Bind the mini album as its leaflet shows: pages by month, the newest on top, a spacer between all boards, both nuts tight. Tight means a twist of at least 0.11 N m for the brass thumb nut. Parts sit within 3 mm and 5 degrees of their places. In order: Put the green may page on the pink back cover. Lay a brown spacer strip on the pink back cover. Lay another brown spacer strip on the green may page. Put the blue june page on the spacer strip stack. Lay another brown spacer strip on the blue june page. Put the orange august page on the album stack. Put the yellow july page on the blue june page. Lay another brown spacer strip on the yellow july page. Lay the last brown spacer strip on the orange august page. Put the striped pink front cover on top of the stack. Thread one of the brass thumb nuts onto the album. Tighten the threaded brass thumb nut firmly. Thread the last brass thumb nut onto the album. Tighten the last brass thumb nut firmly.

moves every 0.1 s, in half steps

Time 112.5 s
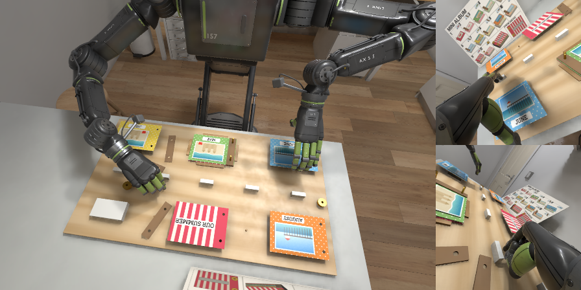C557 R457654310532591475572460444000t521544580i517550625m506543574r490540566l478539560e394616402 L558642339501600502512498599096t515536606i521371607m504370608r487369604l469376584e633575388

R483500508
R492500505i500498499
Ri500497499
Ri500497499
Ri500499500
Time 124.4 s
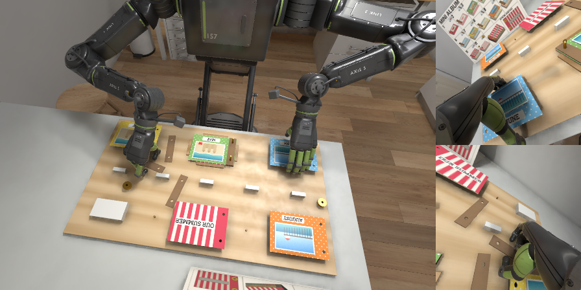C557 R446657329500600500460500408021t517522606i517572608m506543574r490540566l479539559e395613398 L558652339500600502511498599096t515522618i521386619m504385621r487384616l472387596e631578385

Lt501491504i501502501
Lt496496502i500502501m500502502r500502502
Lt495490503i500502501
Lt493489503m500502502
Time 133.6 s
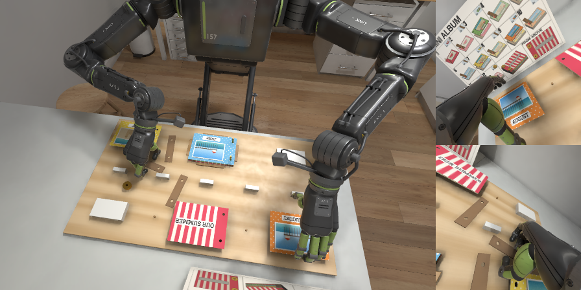C557 R446657329500600500460500408022t517522606i517572607m506544574r490540566l479539559e394612398 L549640279500600503511497599096t515524617i521382617m504382618r487382614l472387596e604575358

L505524493
L502514500
hold
hold
hold
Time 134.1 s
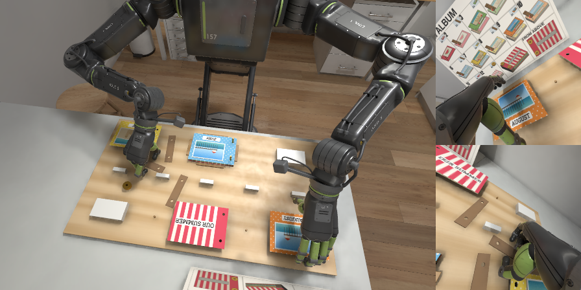C557 R446657329500600500460500408022t517522606i517572607m506544574r490540566l479539559e394612398 L549643278500600502511498599096t515524617i521382617m504382618r487382614l472387596e604577358

hold
L498496502
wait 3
R500500502
R500506502
R500510502
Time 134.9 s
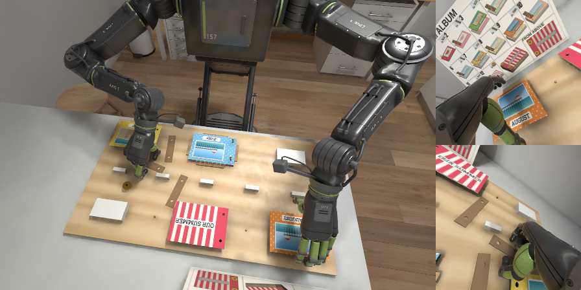C557 R446658328500600500460500408021t517522606i517572607m506544574r490540566l479539559e394612398 L549643278500600502511498599096t515524617i521382617m504382618r487382614l472387596e604577358

R500498502
hold
Ri500500501
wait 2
R500498502
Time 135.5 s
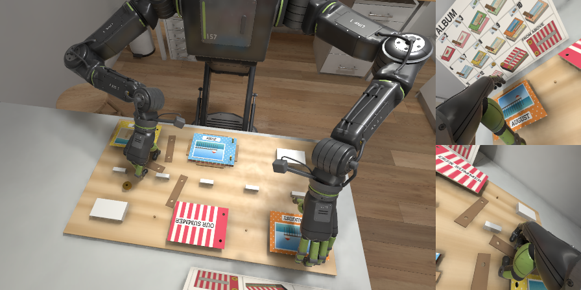C557 R446657329500600500460500408021t517522606i517572608m506544574r490540566l479539559e394612398 L549643278500600502511498599096t515524617i521382617m504382618r487382614l472387596e604577358

Rt500504500i500497500 Lt500499500i500503502m500503502r500502502l500501500
Rt500505500i500495500 L498502502t500497501i500502501m500501500r500503502
L496510502t500494502i500504501m500502500
Ri500495500 L496518502498500498500t500498501i500501501m500502501
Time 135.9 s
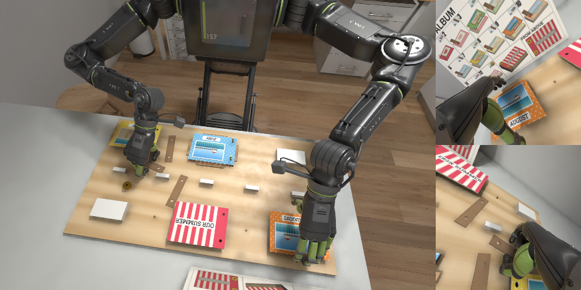C557 R446657329500600500460500408015t517526606i517568608m506544574r490540566l479539559e394612398 L549645278500600502511498599096t515520618i521386619m504384619r487384616l473390599e603577357

Rt500502500i500495500 L498522502t500499501i500502501m500501501l499497498
Ri500495500 L498522504t500496502i500504502m500502501
Rt501503500i501495500 L500518502t500502500i500500499m500500501
Rt501503500i501495500 L500516502t500502499i500498499
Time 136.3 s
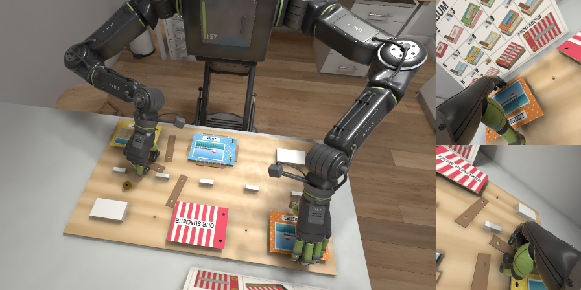C557 R446657329500600500460500408011t517528607i518563608m506544574r490540566l479539559e394612398 L549650278500600501511499599096t515520619i521387619m504385620r487384616l472388597e603580357

Rt500499500i500499500 L500514502
Rt500502498i500497498m500500499 L500508502
Rt500505497i501495497m500500497r500500497l500500497
Rt500506497
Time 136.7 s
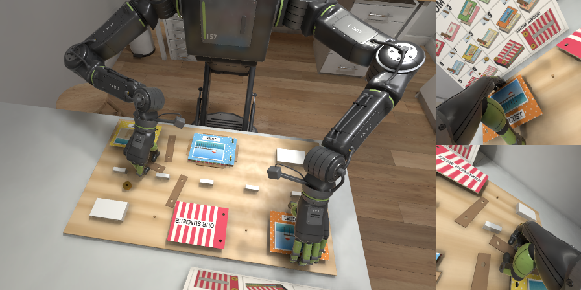C557 R446657329500600500460500408010t518528607i518563608m506544572r490540564l479539558e394612398 L549652278500600501511499599096t515521618i521385619m504385621r487384616l472388596e603581357

Ri501494497m500500497r500500497
Rt500505498m500500497r500500497l501501498
Rm500500497l501501498
Rm500500497r500500497l501501498
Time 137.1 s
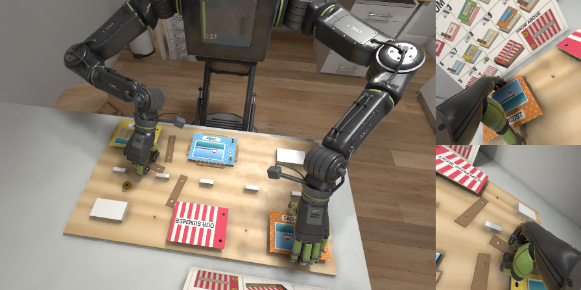C557 R446657329500600500460500408010t517529607i518563608m506544568r490540561l479540555e394612398 L549652278500600501511499599096t515521618i521385619m504385621r487384616l472388596e603581357

Rm500500497r500500497l500500498
Lt503501501i501502502m500502502r500502502
Rm500500497r500501498l500500498 Lt502496502i501502501
Lt500491504i500502501
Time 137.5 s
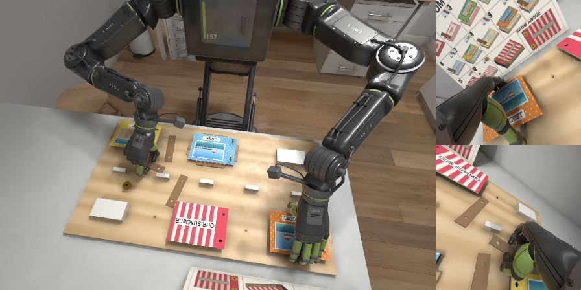C557 R446657329500600500460500408010t517529607i518563608m506544565r490540558l479540553e394612398 L549652278500600501511499599096t517520619i522387620m504386622r487386618l472388596e603581357

Lt496495502i500502501m500502502r500502502
Rm500501498r500501499l500501499 Lt495492503i500502502m500502502
Lt494489503i500502501
Lt494489503i500502501r500499500
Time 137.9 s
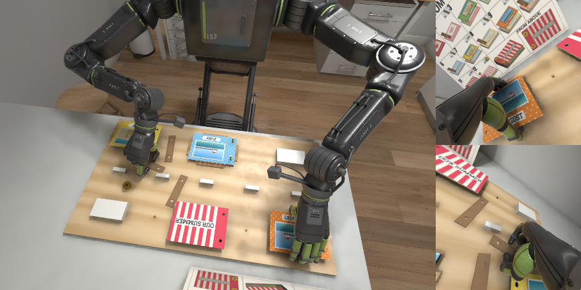C557 R446657329500600500460500408010t517529607i518563608m506545563r490541557l478541551e394612398 L549652278500600501511499599096t511509623i522389621m504388624r487388619l472388596e603581357

Rr499501499 Lt497490502i500502501
Lt497489502
Lt497489502
Lt497489502i499502501r499500500
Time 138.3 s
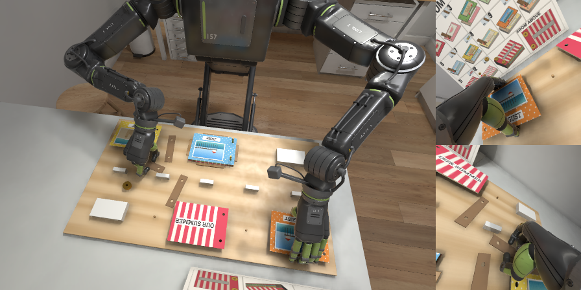C557 R446657329500600500460500408010t517529607i518563608m506545563r490542556l478541551e394612398 L549652278500600501511499599096t506504624i522387621m504388624r487385619l472388596e603581357

Lt499490502r499501501
Lt501490502i499502501m501501500
Lt504490502i500502501m501503501
R500490502
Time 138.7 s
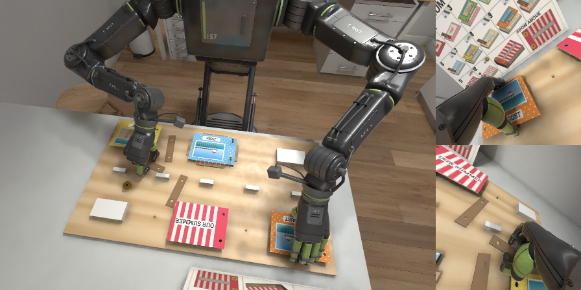C557 R446657329500600500460500408010t517529607i518563608m506545563r490542556l478541551e394612398 L549652278500600501511499599096t507502625i521385620m504387624r486384619l472388596e603581357

R500480502
R500466500
R500456502
R506444503500496500500
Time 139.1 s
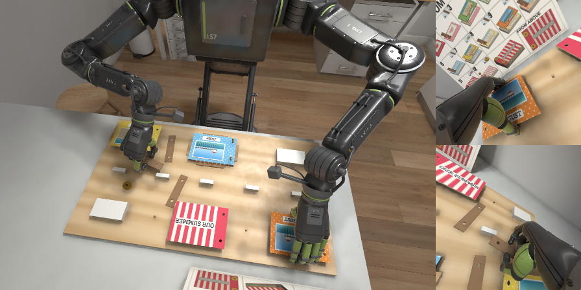C557 R446649329501600500460500408010t517529607i518563608m506545563r490542556l478541551e394610397 L549652278500600501511499599096t509502625i522384620m504387624r486384619l472388596e603581357

R515438505500490500500
R533442507500472500500
R556454512500454500500
R570472517500444498500e505484487
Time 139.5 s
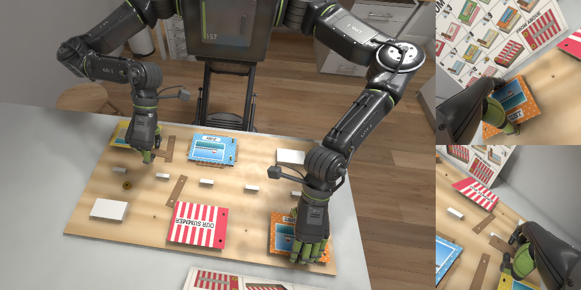C557 R456638330501600500485500401010t517529607i518563608m506545563r490542556l478541551e394606394 L549652278500600501511499599096t509502625i522384620m504387624r486384619l472388596e603581357

R576488516500438498500
R578496516500438498500
R578498518500438496500
R576498518502438496500
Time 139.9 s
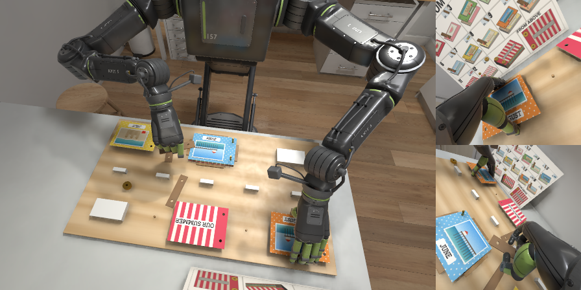C557 R473638334502600501533500405010t517529607i518563608m506545563r490542556l478541551e396605391 L549652278500600501511499599096t509502625i522384620m504387624r486384619l472388596e603581357

R576498516502438498500
R576498516500438498500
R576498516502440496500
R578498518502440498500
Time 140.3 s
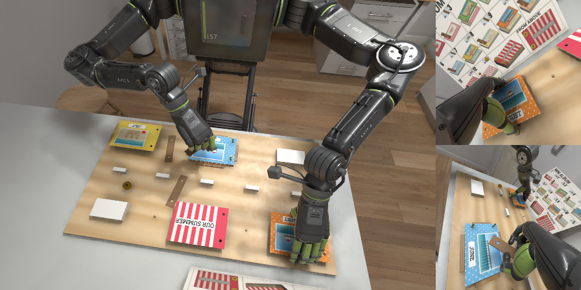C557 R490638337502600503572501431010t517529607i518563608m506545563r490542556l478541551e403606385 L549652278500600501511499599096t509502625i522384620m504387624r486384619l472388596e603581357

R578498518500438498500
R574502516500440498500
R570506515502442498500
R560516514502450498500
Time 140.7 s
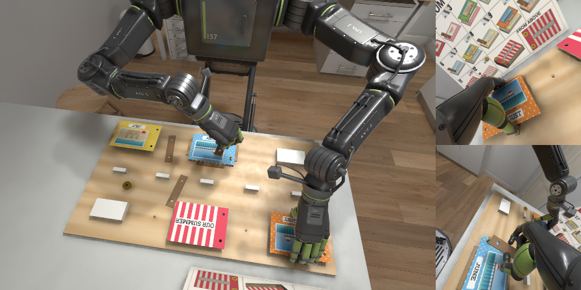C557 R507639340501600505595501469010t517529607i518563608m506545563r490542556l478541551e415606376 L549652278500600501511499599096t509502625i522384620m504387624r486384619l472388596e603581357

R545524511500460498500
R525528507500476500500
R509528505500490500500
R500520502
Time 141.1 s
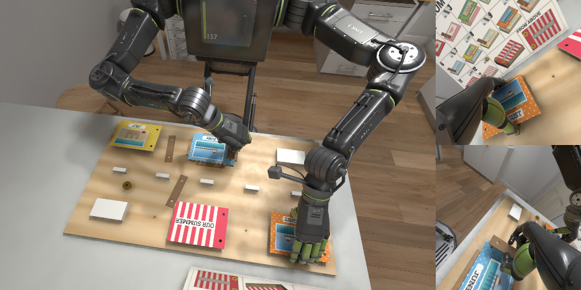C557 R512646341500600506599501485010t517529607i518563608m506545563r490542556l478541551e422610374 L549652278500600501511499599096t509502625i522384620m504387624r486384619l472388596e603581357

hold
R500498502
Re498494498
hold
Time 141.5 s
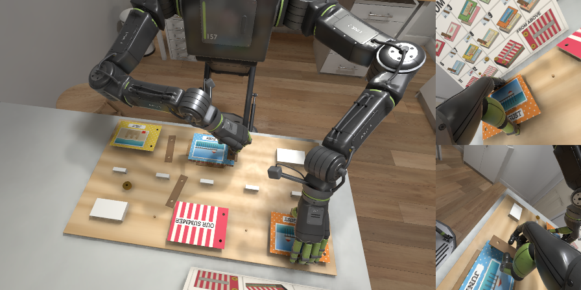C557 R512646341500600505599500485010t517529607i518563608m506545563r490542556l478541551e422610374 L549652278500600501511499599096t509502625i522384620m504387624r486384619l472388596e603581357

hold
R496502502500498500500
R496508502500496502500
R498508502
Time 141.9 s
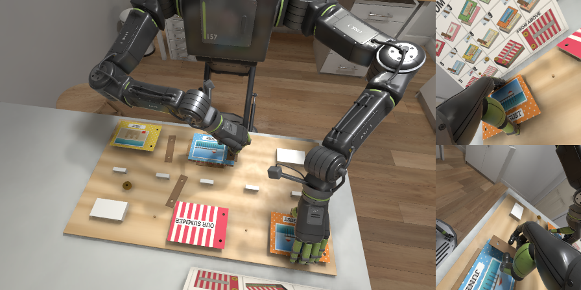C557 R512647341499600506599501486010t517529607i518563608m506545563r490542556l478541551e422610374 L549652278500600501511499599096t509502625i522384620m504387624r486384619l472388596e603581357

R500504502
R498504502
R498506502
R498506502
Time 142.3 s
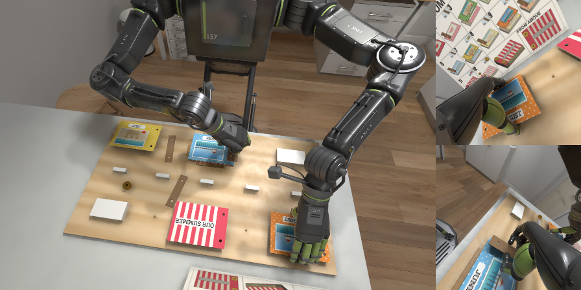C557 R512649341499600506599501486010t517529607i518563608m506545563r490542556l478541551e422611374 L549652278500600501511499599096t509502625i522384620m504387624r486384619l472388596e603581357

R498506502t499505497r500501499
R498510502
R498514502
R498516502
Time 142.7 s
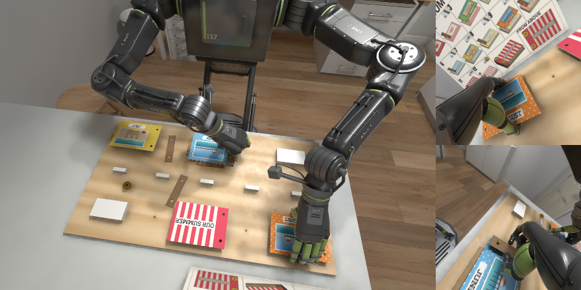C557 R512652342499600506599501487010t517529607i518563608m506545563r490543556l478541551e422612374 L549652278500600501511499599096t509502625i522384620m504387624r486384619l472388596e603581357

R500514502
R500508500
hold
R498498502
hold
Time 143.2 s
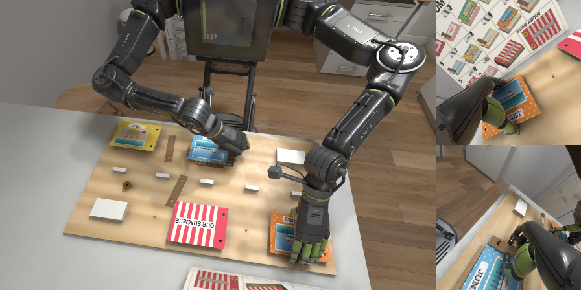C557 R512653341499600506599501486010t517529607i518563608m506545563r490543556l478541551e422613375 L549652278500600501511499599096t509502625i522384620m504387624r486384619l472388596e603581357

Rt500504498i501495498
R498496502t500501499i500498499
Rt500499500i500501500
R498494502t500496501i500503500
R498494502t499494501i499506500
